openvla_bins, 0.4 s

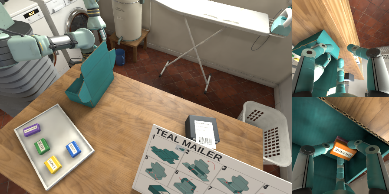R -272 -107 806, -5 58 81, 35 -75 56, 39, tips 0 -27 146, 25 14 146, -24 14 146. L -253 -288 828, 6 83 55, 32 -54 78, 39, tips 0 27 147, 23 -14 146, -24 -13 146. Base. Camera 1466, 5 -58 -81

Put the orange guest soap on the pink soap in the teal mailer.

128 128 128 128 128 128 85 128 119 130 139 133 131 118 133 131 128 128 128 128 128 128 69 128 128 128 128 128 128 128 128 128 128 128 128
